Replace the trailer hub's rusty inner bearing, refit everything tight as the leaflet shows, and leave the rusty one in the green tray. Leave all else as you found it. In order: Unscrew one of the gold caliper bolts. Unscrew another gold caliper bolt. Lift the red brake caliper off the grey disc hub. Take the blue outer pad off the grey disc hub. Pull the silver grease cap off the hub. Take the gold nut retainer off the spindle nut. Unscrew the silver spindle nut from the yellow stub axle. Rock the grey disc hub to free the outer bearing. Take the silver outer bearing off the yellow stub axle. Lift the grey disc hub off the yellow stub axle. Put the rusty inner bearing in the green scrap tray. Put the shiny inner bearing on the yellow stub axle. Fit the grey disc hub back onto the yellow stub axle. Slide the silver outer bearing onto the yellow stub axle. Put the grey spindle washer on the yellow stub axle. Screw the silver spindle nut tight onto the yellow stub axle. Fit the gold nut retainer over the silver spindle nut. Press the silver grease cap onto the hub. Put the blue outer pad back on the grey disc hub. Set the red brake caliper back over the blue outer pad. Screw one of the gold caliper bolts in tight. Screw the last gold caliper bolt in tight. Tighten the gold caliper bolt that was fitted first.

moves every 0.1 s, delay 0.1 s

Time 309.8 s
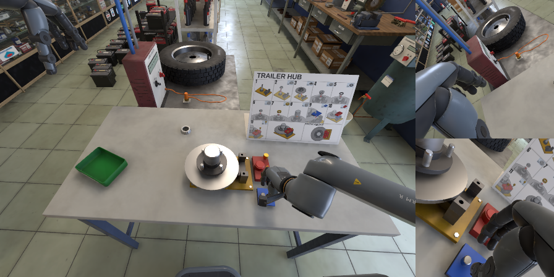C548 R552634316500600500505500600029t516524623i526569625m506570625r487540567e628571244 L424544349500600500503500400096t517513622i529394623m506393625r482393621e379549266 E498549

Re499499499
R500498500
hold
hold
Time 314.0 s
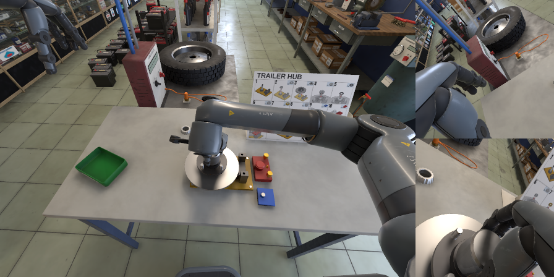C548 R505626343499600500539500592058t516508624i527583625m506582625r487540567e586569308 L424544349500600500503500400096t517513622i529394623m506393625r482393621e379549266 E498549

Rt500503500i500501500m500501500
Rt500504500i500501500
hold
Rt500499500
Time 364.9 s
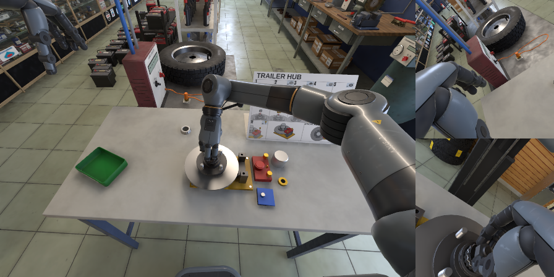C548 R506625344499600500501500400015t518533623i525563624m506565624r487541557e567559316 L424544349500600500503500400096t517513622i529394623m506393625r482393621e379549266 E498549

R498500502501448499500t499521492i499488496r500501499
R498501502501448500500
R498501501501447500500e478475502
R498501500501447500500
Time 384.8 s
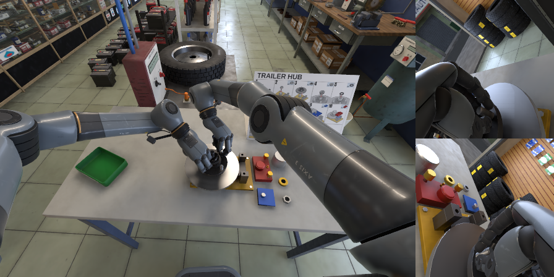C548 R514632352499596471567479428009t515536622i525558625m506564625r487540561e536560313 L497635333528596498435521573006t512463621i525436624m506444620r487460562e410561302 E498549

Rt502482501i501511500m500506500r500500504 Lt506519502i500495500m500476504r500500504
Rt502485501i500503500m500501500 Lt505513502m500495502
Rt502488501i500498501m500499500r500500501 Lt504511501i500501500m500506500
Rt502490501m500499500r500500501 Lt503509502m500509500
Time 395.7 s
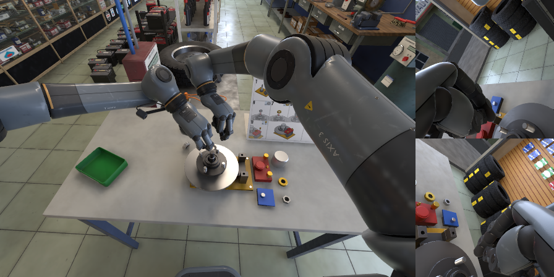C548 R513607351499596471568480429000t513552617i523547622m506561626r487542559e538535313 L497607333529596499434520573000t512450618i523459618m506440627r487458557e406547300 E498549

Rr500499502 Li501488505r500501503
Rt500485504i501508504m500495500r500498507 Lt501510503r500501502
Rm500494500 Lt501510503i501489505
Rt500487503m500493499
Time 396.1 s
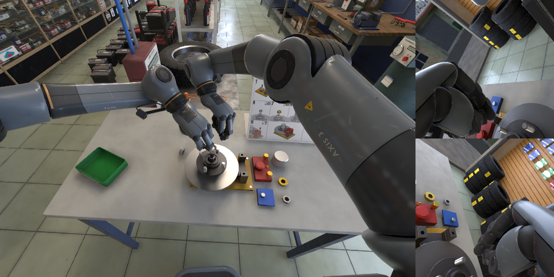C548 R513607351499596471568480429000t513541620i524554626m506557626r487540565e538535313 L497607333529596499434520573000t512452619i523455620m506441626r487459560e406547300 E498549

Rt501494501m500495499
Rt501497501i500499500 Lt501513503i501489504m500502500r500501503
Rt502497501i500498499 Lt500509503i501490504m500505500r500501506
Rt503507498i499491497m500494497 Lt501507502m500505500
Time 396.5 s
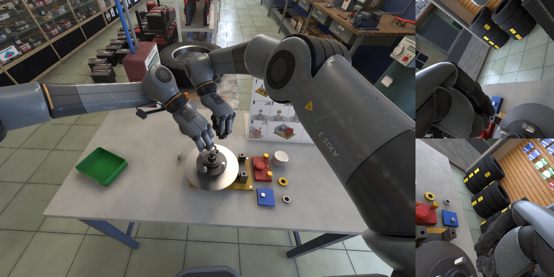C548 R513607351499596471568480429001t514535622i524554626m506552625r487540566e538535313 L497607333529596499434520573001t512462622i524445624m506443626r487460564e406547300 E498549

Rt506529486i498481491m500484490r500501498 Lt501502501i500500501m500504499
Rt509544471i498473484m500477483r500500497 Lt502500501i500502500
Rt508538473i498477485m500480485r500500497 Lt502499501
Rt507531480i499482489m500484489r500500497 Lt502498501i500502500m500501500
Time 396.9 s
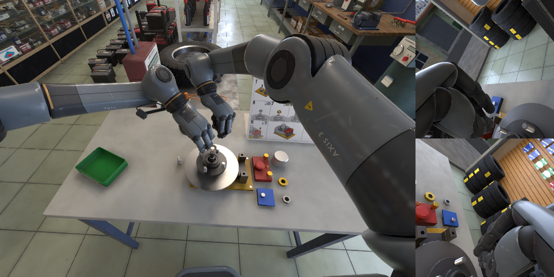C548 R513607351499596471568480429000t515544619i523547623m506547622r487540564e538535313 L497607333529596499434520573000t514463623i524446625m506447625r487460566e406547300 E498549

Rt506524486i499487493m500487492r500500497 Lt502497500
Rt505517490i499490495m500490494r500500497 Lt501496500i500502500
Rt503510494i499494497m500494497r500500497 Lt503485494i499508496m500508495r500500499
Rt502503497i500497499m500498499r500501497 Lt506466481i498519490m500518488r500500497
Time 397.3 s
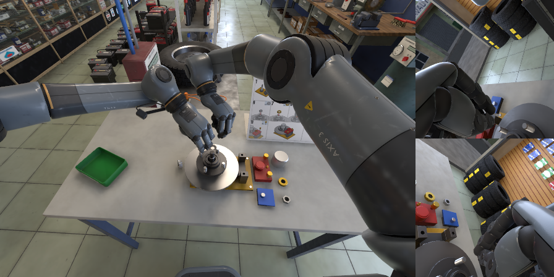C548 R513607351499596471568480429000t515543618i524549623m506547622r487540560e538535313 L497607333529596499434520573000t515459623i524448624m506449625r487460566e406547300 E498549

Rt500496500i500501501m500502501r500501497 Lt509455467i498526485m500524483
Rt500490502i500505502m500505503r500501497 Lt507463475i498521488m500519487r500500497
Rr500501499 Lt506471482i499517491m500515490r500500497
Rt500497502i500501501m500501501r500501501 Lt506479487i499513494m500512493r500500497
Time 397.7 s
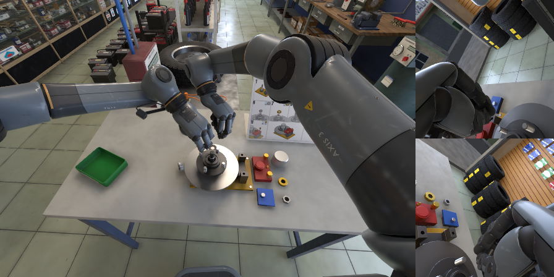C548 R513607351499596471568480429001t516534620i524553625m506552625r487542556e538535313 L497607333529596499434520573000t515454620i524449624m506451623r487460562e406547300 E498549

Rt503523491i499487494m500488493r500500503 Lt505486492i499509496m500508496r500500497
Rt507542477i498476486m500478485 Lt504493495i500505498m500504498r500500497
Rt508542470i498475484m500478483r500500501 Lt502500499i500501500m500500501
Rt507533477i498480487m500483487r500501497 Lt501505500i500498501m500497502r500499497
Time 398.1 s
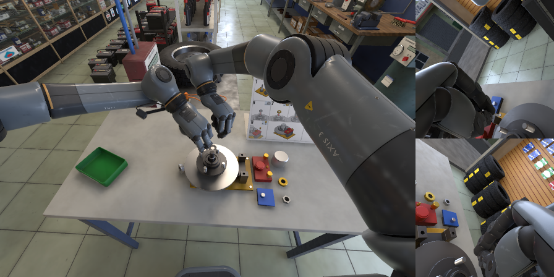C548 R513607351499596471568480429000t515544618i524548623m506547622r487542559e538535313 L497607333529596499434520573000t516457620i524448624m506451624r487460559e406547300 E498549

Rt505526483i499484491m500486490r500501497 Lr500499499
Rt504520488i499488494m500489494 Lr500499500
Rt502513492i499491496m500493496r500501498 Lt501491497i500505498m500504497r500500503
R505501495500508500500t502509494i500494498m500496498e515498502 L489500499500505500500t501491498i500504499m500503498
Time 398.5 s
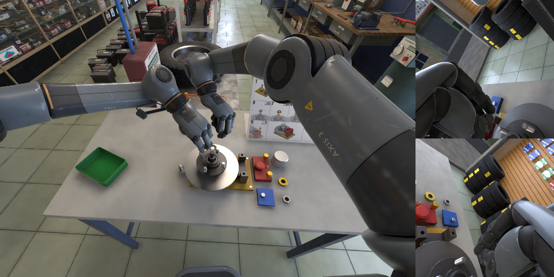C548 R513607351499596471568480429000t516544617i524549623m506547622r486543556e538535313 L497607333529596499434520573000t517459620i524448625m506449625r487459558e406547300 E498549

R516502485500525500500t500497499i501506502m500507502r500499503e544491505 L467502499499516502500t500508502i501489502m500488501r500500504
R522503477500539500500t499481503i502521504m500521504r500498506e569490504 L455504500499529505500t500529503i502475502m500472502r500501506
R519504475500543500500t498475504i502521503m500526504r500498510e576495498 L459506501500542508500t500536502i503467500m500470501r500500506
R512506477500544501500t499480504i502518501m500518502r500498508e573501492 L469509502501550510500t500527501m500476500r500501504
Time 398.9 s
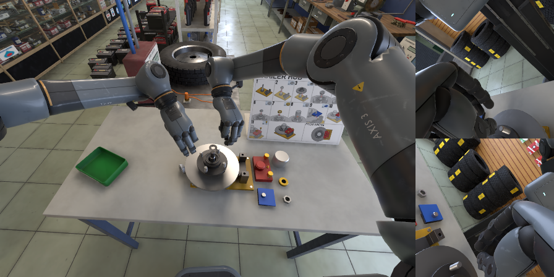C548 R520609343486596476526481405021t515529620i525566627m506566626r487541562e563531314 L481608333521597489468518593040t517481623i526424627m506425626r487460565e410546302 E498549

R501509479499544501500t500491502i501508499r500499505e562501487 L477509502503552511500t500513500r500500502
R491511480499543500500t501498501i500503499m500501499 L481509501506553511500t500504500m500495499
R483512481499541500500t501501501i500500499m500499499 L483509501508553510500i500500499e532475509
R484509485499532501500i500499499 L483509500509552509500e521473503
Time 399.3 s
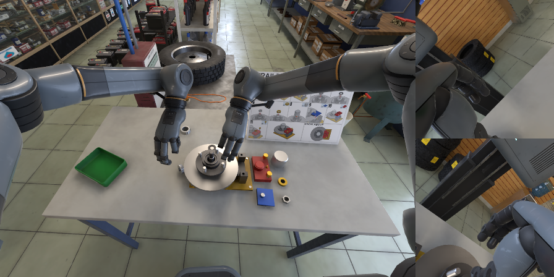C548 R516614335475596490464481409037t515520622i526573626m506573626r487540566e585531307 L471613334498599490542510590064t517494623i527413625m506414625r487460567e424540308 E498549

R492504492499516501500t501502501i500499499 L485509500511552506500e507478498
Ri500499500 L485510501511552504500t500499501e497478494
Ri500499500m500499500 L484510502512552502500
L485512501513551500500
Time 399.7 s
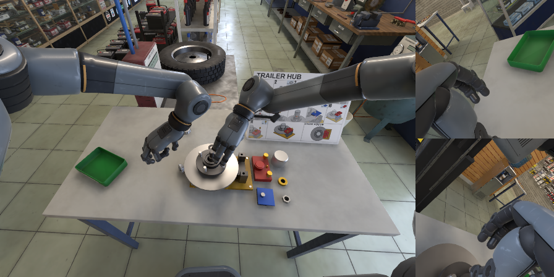C548 R514615333472596493452480415034t516522623i526572625m506572625r487540566e589531306 L463618335493599512593502536063t517493624i527413625m506413625r487460567e423530306 E498549

L487514500513551498500
Rt501501501i500499499m500499499 L491517501514551496500
L496522501515550492500
L501527501516547489500
